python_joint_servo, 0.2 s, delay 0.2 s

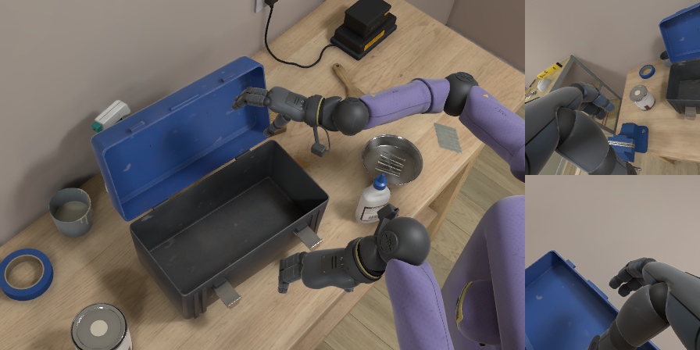R joints 56 63 -47 105 12 -55 67, 606 -420 378, 65 -14 -74, 71 -23 67, 78, tips 17 -6 106, 26 87 107, 7 87 107. L joints 117 12 -80 83 -102 96 -111, 492 15 515, 0 0 -100, -100 0 0, 83, tips 17 11 104, 26 -92 107, 7 -92 107. Torso joints 546. Camera 614 512 1531, -2 -56 -82, -100 -5 6
right.servo_j([0.970, 1.105, -0.823, 1.839, 0.212, -0.964, 1.176])
right.gripper.move(0.078)
right.move_thumb(0.017, -0.006, 0.106)
right.move_index(0.026, 0.087, 0.107)
right.move_middle(0.007, 0.087, 0.107)
left.servo_j([2.038, 0.212, -1.401, 1.452, -1.775, 1.675, -1.929])
left.gripper.move(0.083)
left.move_thumb(0.017, 0.011, 0.104)
left.move_index(0.026, -0.092, 0.107)
left.move_middle(0.007, -0.092, 0.107)
torso.move(0.546)

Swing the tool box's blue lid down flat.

right.servo_j([1.099, 0.771, -0.899, 1.485, -0.054, -1.079, 1.184])
right.move_thumb(0.017, -0.007, 0.106)
right.move_index(0.026, 0.087, 0.106)
right.move_middle(0.007, 0.087, 0.106)
left.servo_j([2.039, 0.211, -1.400, 1.455, -1.775, 1.676, -1.926])
